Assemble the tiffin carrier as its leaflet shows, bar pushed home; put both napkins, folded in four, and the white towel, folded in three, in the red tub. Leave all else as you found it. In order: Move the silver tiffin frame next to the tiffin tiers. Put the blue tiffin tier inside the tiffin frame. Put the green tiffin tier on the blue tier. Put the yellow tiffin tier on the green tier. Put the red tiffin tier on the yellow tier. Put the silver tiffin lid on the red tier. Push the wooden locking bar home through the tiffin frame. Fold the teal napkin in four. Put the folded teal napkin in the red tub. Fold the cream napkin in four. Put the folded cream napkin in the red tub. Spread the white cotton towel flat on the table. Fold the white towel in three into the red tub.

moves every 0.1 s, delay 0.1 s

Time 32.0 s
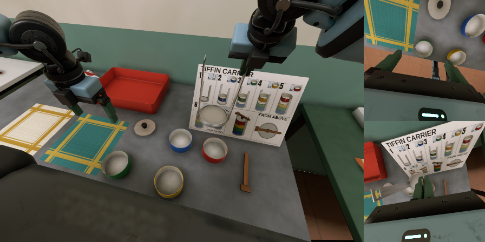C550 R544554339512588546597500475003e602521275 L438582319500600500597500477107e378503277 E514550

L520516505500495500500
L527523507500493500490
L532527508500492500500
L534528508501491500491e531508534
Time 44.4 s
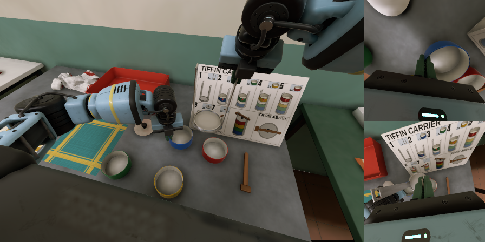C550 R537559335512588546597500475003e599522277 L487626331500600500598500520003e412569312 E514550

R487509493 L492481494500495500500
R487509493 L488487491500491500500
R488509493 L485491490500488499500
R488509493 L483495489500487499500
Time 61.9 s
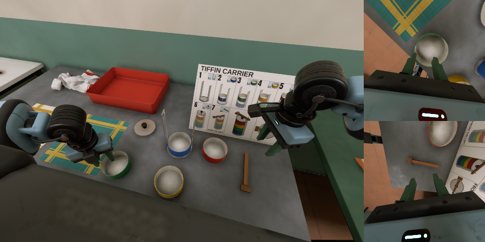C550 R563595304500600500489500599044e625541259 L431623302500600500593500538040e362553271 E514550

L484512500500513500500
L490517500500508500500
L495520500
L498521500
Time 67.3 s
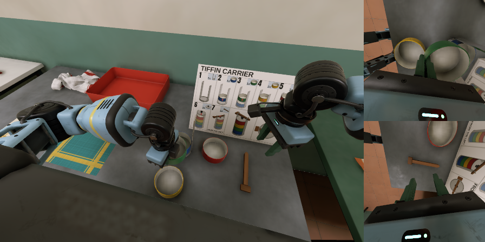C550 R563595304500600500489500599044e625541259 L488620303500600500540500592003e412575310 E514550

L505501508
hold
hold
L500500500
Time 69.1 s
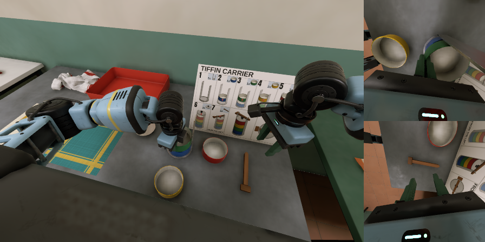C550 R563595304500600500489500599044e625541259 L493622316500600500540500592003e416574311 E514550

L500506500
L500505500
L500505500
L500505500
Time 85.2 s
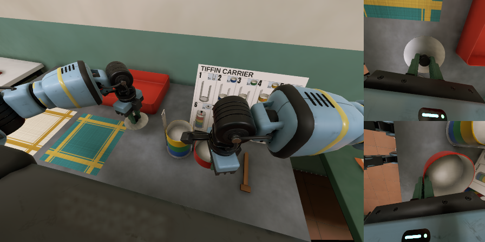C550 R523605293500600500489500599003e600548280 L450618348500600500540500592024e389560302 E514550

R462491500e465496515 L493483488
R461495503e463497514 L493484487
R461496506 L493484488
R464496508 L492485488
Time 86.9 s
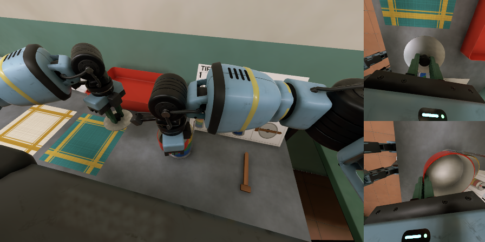C550 R495601303500600501489500599003e571545289 L442600334500600500540500592024e377553293 E514550

R503500507
R504500510
R505501512
R505501512
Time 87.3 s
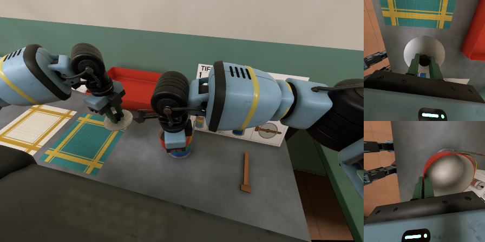C550 R496601306500600500489500599003e572545289 L442600334500600500540500592024e377553293 E514550

R504500512
R503500513
R503500513
R503501512
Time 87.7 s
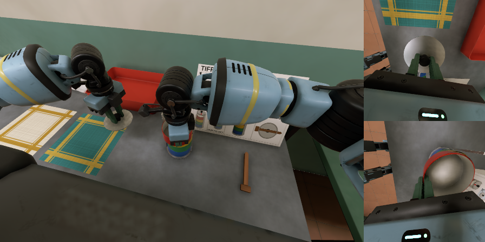C550 R498601311500600500489500599003e572545289 L442600334500600500540500592024e377553293 E514550

R503501512
R503501512
R502502509
R501504506
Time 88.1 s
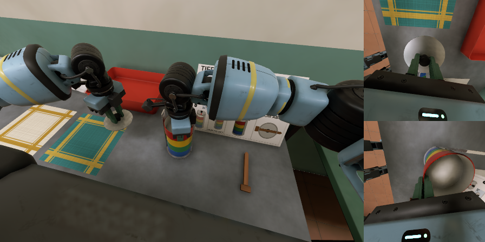C550 R499602316500600500489500599003e571546289 L442600334500600500540500591024e377553293 E514550

R500506503
R500506501
R500506500
R500506499
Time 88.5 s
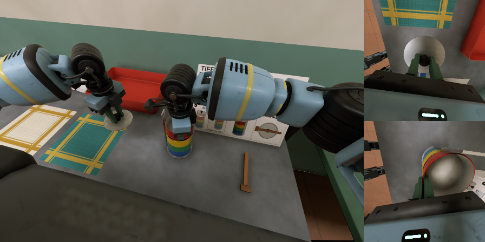C550 R500604318500600501489499599003e571547289 L442600334500600500540500591024e377553293 E514550

R500505499
R500503500
hold
hold
R500502500500500500525
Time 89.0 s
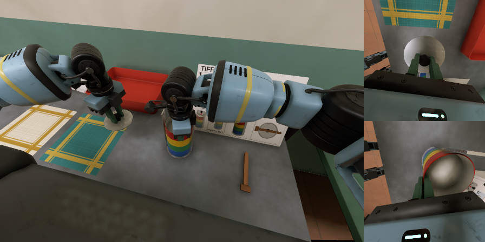C550 R499605318500600501489499599003e571548290 L442600334500600500540500591024e377553293 E514550

R500500500
hold
hold
hold
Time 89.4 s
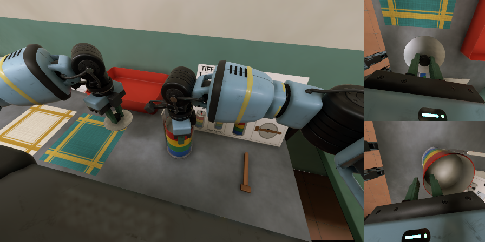C550 R499605318500600501489499599028e571548289 L442600334500600500540500591024e377553293 E514550

hold
R500495500
R500490499
R500481498
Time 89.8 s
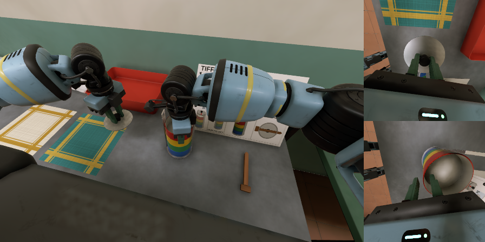C550 R499604318500600501489499599028e571547289 L442600334500600500540500591024e377553293 E514550

R501474497500500500503
R509471495
R518474492499500499505
R529480490
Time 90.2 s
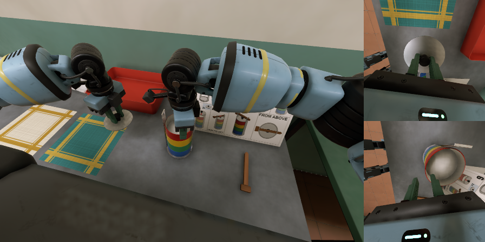C550 R502593316500600501489499599036e573542289 L442600334500600500540500591024e377553293 E514550

R537487488500500500506
R542490487
R542491488499500500504
R541491491499501502500
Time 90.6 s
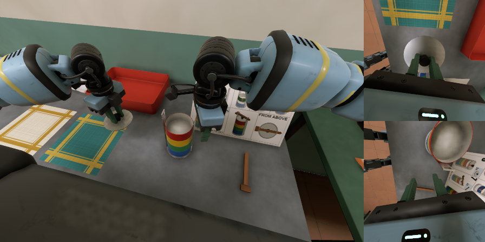C550 R520587310500600501489499599046e592539284 L442600334500600500540500591024e377553293 E514550

R540491495500502505500
R540491498500504509500
R540491501500506512504
R539491504501507513500e542506466
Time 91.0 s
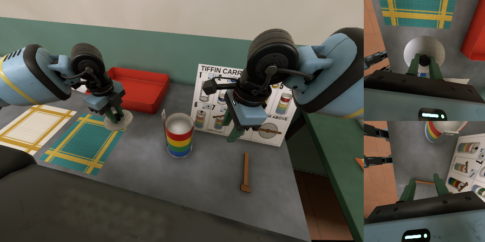C550 R536583309490600501494498600050e607540276 L442600334500600500540500591024e377553293 E514550

R538491506501507514503
R538490507501506514500
R539492506500506514500
R539490506501507514500
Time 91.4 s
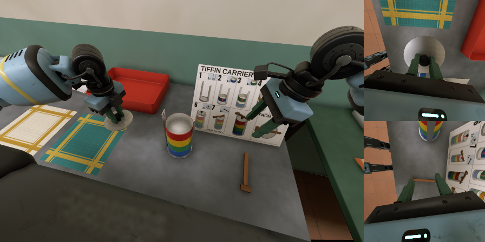C550 R555579312467594505506497600053e626545258 L442600334500600500540500591024e377553293 E514550

R539490507501507514504
R539490507501507514500
R539490507501506514500
R538490507501506514500
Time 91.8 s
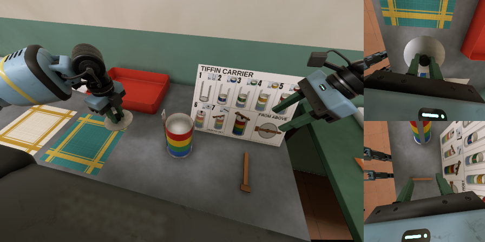C550 R572574315449585511516497599057e635549244 L442600334500600500540500591024e377553293 E514550

R536491506500506512503
R526493504500505509500
R516495503501503506500
R507498502
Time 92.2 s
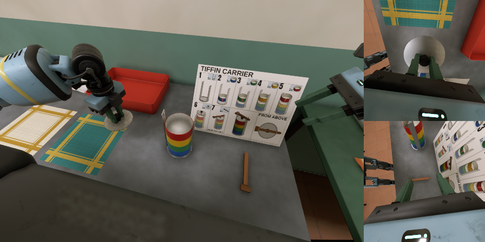C550 R583571317439577515523500597060e637550238 L442600334500600500540500592024e377553293 E514550

hold
R500500500
hold
L501499499
L505498496
L510496492
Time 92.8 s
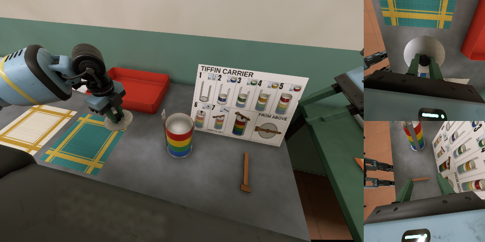C550 R585571317438577516523499597060e638550237 L442600334500600500540500592024e377553293 E514550

L519494484
L527491477
L533490474
L535490474
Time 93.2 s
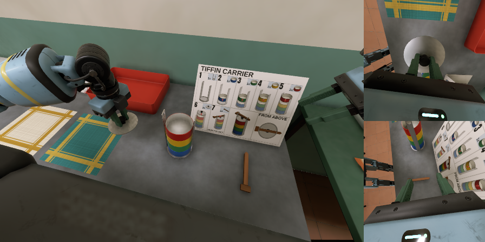C550 R585571317438577516523499597060e638550237 L451597326500600500540500592024e382553298 E514550

L537492476e526498521
Re501497499 L539494478e529497522
L540497481
L542498484
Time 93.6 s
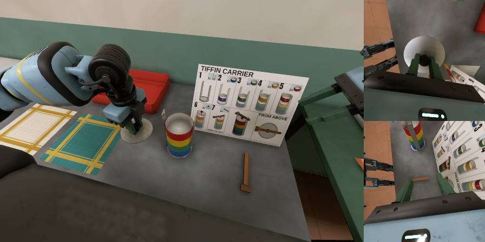C550 R584571317438577515523499597060e638550237 L466594317499600500540500592024e391552305 E514550

L543499486
L542500488
L536501495
L529501503
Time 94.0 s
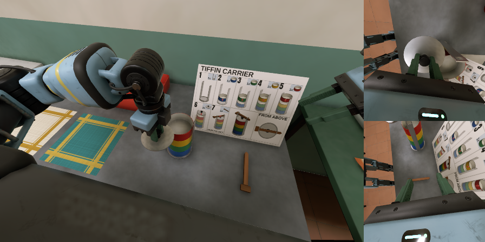C550 R584571317438577516523499597060e638549237 L486594310499600500540500591024e412554315 E514550

L521501510
L514501514
L509501512
L505500508
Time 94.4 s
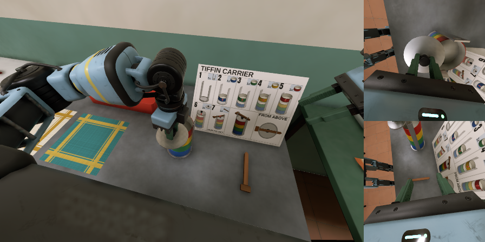C550 R585571317438577516523499597060e638549237 L494594314499600500540501592024e418554317 E514550

L502500504
hold
hold
L501500501
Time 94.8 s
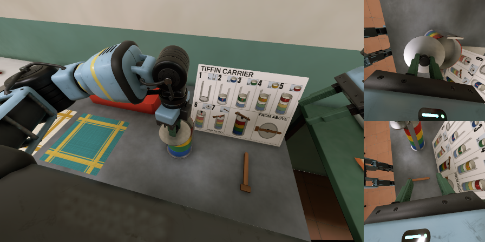C550 R585571317438577516523499597060e638549237 L495595316500600500540500591024e420554317 E514550

L501500504
L502500507
L502500510
L503501512
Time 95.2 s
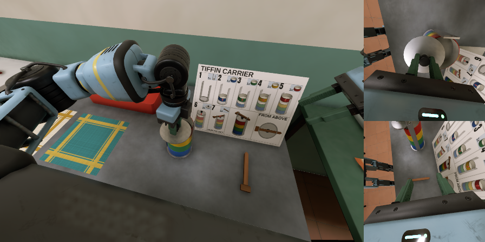C550 R585571317438577516523499597060e638549237 L496595319500600500540500591024e420554317 E514550

L503501512
L503501512
L503500513
L503500513
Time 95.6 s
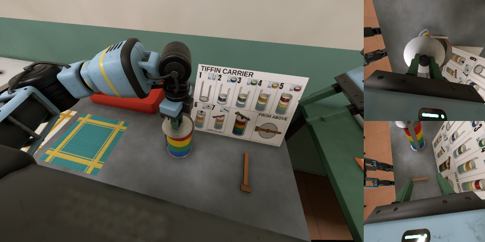C550 R585571317438577516523499597060e638549237 L497595325500600500540500591024e422554318 E514550

L503501512
L503502510
L502504507
L501505504
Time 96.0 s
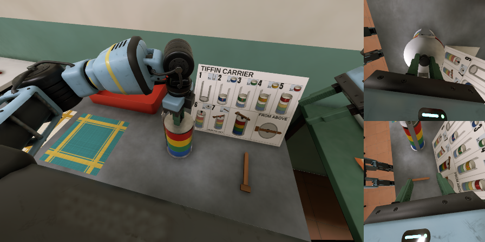C550 R585571317438577516523499597060e638549237 L498596329500600500540500592024e423554318 E514550

L500506501
L500506500
L500506500
L500503500
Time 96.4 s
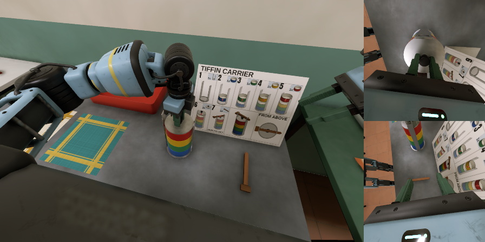C550 R585571317438577516523499597060e638549237 L498598329500600500540500591024e423555318 E514550

L500504500
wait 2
L500502500500500500521
L500501500
L500500500
